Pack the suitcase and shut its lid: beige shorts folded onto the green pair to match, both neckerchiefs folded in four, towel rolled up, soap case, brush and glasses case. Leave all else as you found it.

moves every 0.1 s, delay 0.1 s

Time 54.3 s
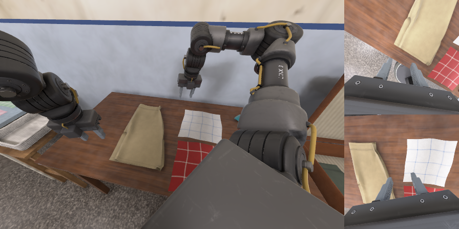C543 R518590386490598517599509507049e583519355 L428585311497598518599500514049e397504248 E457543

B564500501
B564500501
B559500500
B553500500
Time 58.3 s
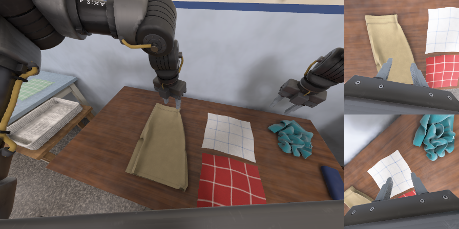C549 R618588336504598519579509439049e647517272 L501583339510598515583500445049e436502315 E499549

hold
hold
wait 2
R489500499500503500500 L491501500500502500500
R477500498499505501503 L482501500499505501503
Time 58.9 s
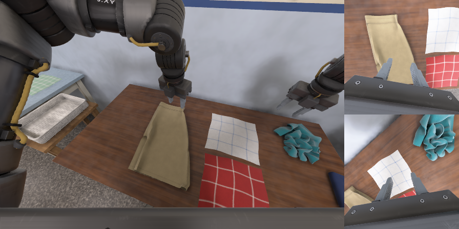C549 R620588333504598519577509437049e648517268 L504583339510598514582500443049e438502316 E500549

R462501497498509501500 L471503500499509502500
R452502496497511502504 L464505500499512502500
R448503495497513502500e477481528 L461507500498513502500
R449504494497513503500e474482528 L463508500498513503500
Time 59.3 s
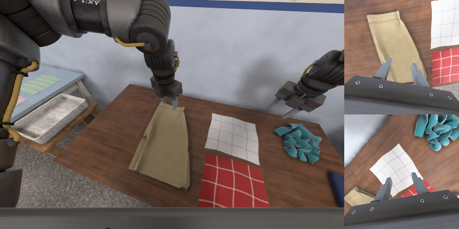C549 R607588332505599516570508429053e643513275 L494584339509599512575501434052e429503317 E500549

R451506495497513503500e473485529 L468509500498512503500
R451508495497513503500 L470511499499513503503
R453508495497513502500 L472512499499513502500
R454509495497513502503 L473514499498513502500
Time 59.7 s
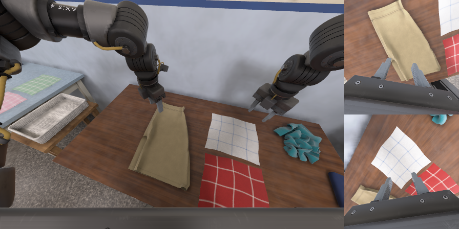C549 R587590329505599512555507417053e631506287 L480588339508599508562502421055e417505316 E500549

R455510496498513503500 L475515500498512503500e485505499
R455511496498513503500 L478516500499513503500e489504499
R457512495497513503500 L481516500499513503500
R458512495497513502500e465499525 L483517499499513503503
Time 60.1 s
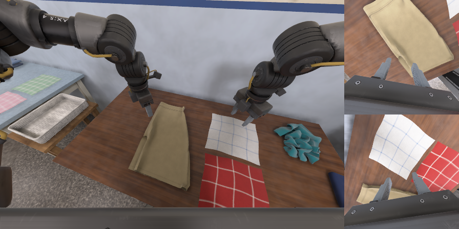C549 R569595327504600508539506408056e619504299 L470594338506600505546502411055e411507315 E500549

R459513496497513502500e466501523 L486518499498512503500
R459514497498513502503 L488519499498513502504
R461514497498513503500 L491518500499513502500
R462515496498513503505 L493519500499513503500
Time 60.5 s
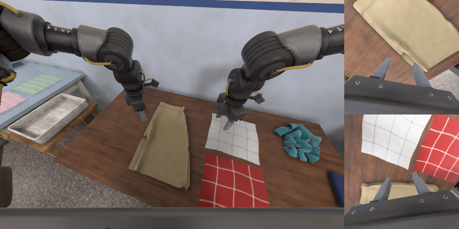C549 R552600326503600503521503402056e605505309 L464601338503600502530501404059e408511316 E500549

R464516496498512502500 L496519499499513502500
R465518497498512501500 L499521499499513501503
R465521497499512501500e466514518 L500523500500514501500
R466526498500512501500e465517517 L502526500500515501500
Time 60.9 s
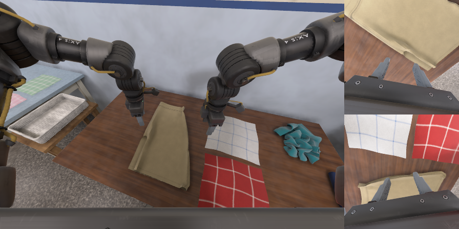C549 R537606324501600500503500400061e591510317 L462609338501600500511500401062e408515319 E500549

R468531498500512500500 L504528499500515500500
R469535498500513500503 L506531498500515500500
R470537498500512501500 L508533499500515500500
R472538497500512501504 L510533499500515500503e514521509
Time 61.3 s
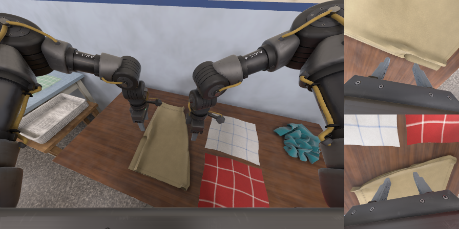C549 R524618323501600500486500401061e576519324 L464620338500600500490500400062e412523322 E500549

R478532498500510500500 L510527499501512500500e513517507
R484523498501507500500 L508520499501509500500e510512505
R491512499 L504511499500505500500e505505502
Le502500500
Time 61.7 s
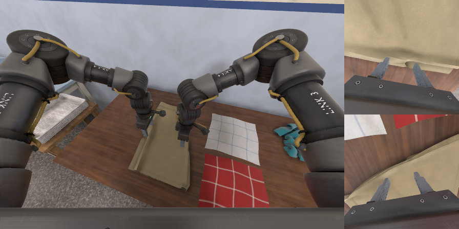C549 R514632322501600500472500404065e566530328 L467632337499600500473500404065e417530325 E500549

hold
hold
hold
hold
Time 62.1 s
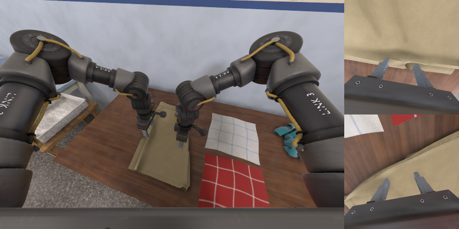C549 R513632322500600500471500404065e565531328 L468632337500600500471500404065e418530325 E500549

L500500500
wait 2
R500503500 L502502499
R500506500 L503506498
R500510500 L505510497
R500512500 L505512497
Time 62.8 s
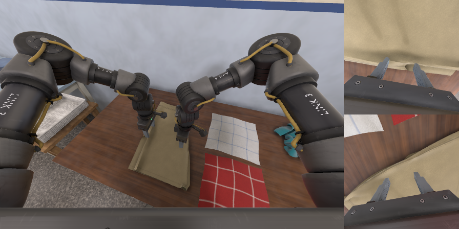C549 R513634322500600500471500404065e565532328 L469634337500600500471500404065e419531325 E500549

R500514500 L505514497
R500514500 L504514498
R500515499 L502514499
R500514500e496508501 L501514500
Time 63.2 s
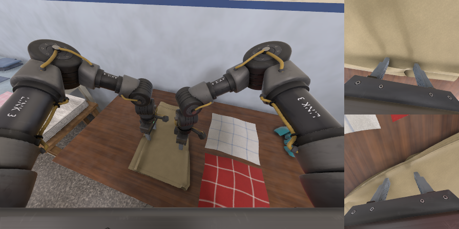C549 R513639322500600500471500404065e564536329 L470639336499600500471499404065e421535327 E500549

R500512500 L500512500
R500508500 L500509500
R500505500 L499506500
R500502500
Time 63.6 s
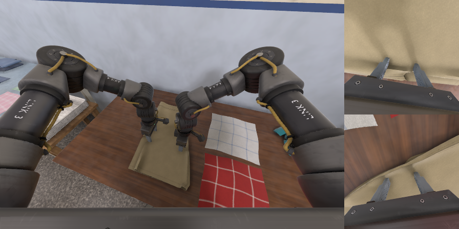C549 R513644323500600501471501404065e563540330 L470644336499600499471499404065e421539327 E500549

hold
hold
R500501500499501500492 L500502500501500500492
hold
R500502500500500500500 L499502500500500500500
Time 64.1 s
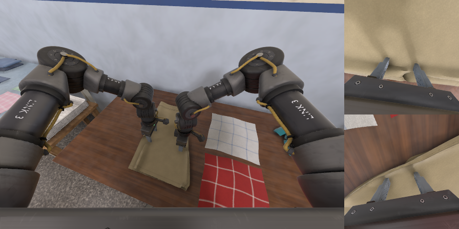C549 R513644323500600500471500404064e563540330 L471644336500600500471500404065e421539327 E500549

L499502501500500500504
hold
L499501500500500500500
R500501500500500500494 L499501500500500500492
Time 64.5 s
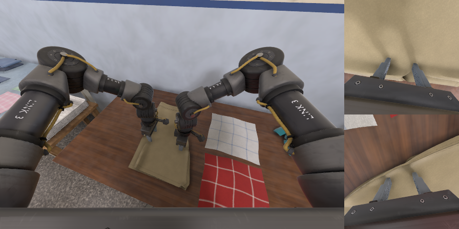C549 R513644323500600500471500404057e563540330 L471644336500600500471500404058e421539327 E500549

hold
hold
hold
R500502500500500500493 L500502501500500500494
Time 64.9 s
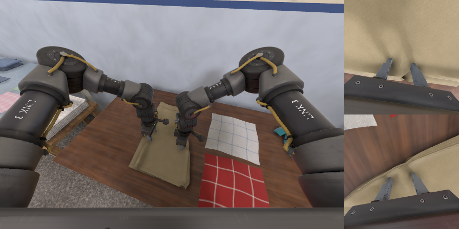C549 R513644323500600500471500404052e563540330 L470644336500600500471500404051e421539327 E500549

hold
hold
hold
R500501500499500500493 L499502500500500500493
hold
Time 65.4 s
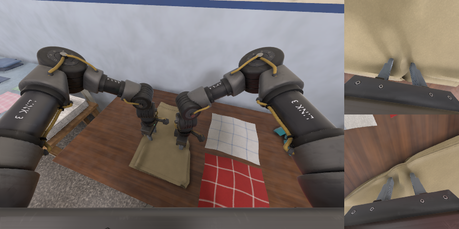C549 R513644323500600500471500404045e563540330 L471644336500600500471500404045e421539327 E500549

R500502500500500500500
hold
R500501500500500500493 L499502500500500500493
hold
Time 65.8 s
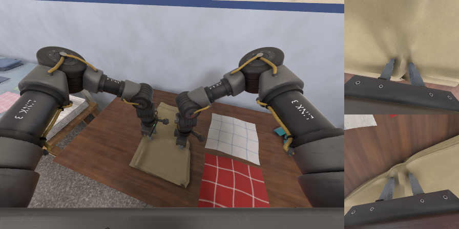C549 R513644323500600500471500404038e563540330 L471644336500600500471500404039e421539327 E500549

hold
hold
R500502500500500500493 L499502500500500500493
hold
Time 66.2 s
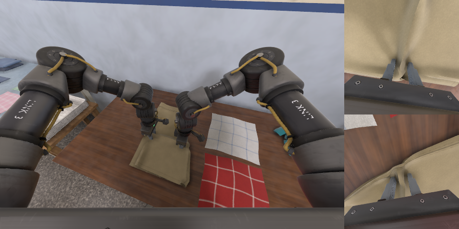C549 R513644323500600500471500404026e563540330 L471644336500600500471500404026e421539327 E500549

hold
hold
R500501500500500500493 L500502501499500501493
hold
hold
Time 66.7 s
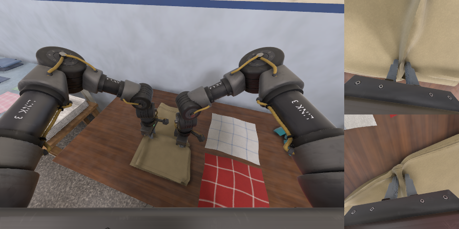C549 R513644323500600500471500404019e563540330 L471644336500600500471500404020e421539327 E500549

L499502500
R500502500500500500493 L499502500500500500492
hold
hold
